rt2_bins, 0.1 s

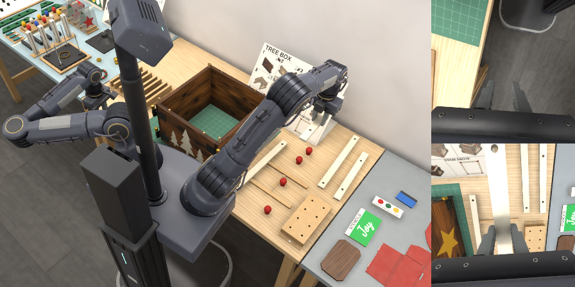R 508 -343 281, 1 0 -100, -10 -99 0, 26. L 152 425 163, 0 0 -100, -100 -8 0, 30. Base. Camera -523 -569 1313, 54 35 -77, 56 -83 1

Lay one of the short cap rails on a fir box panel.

0 117 144 134 128 127 144 255 128 128 128 128 128 128 186 128 128 128
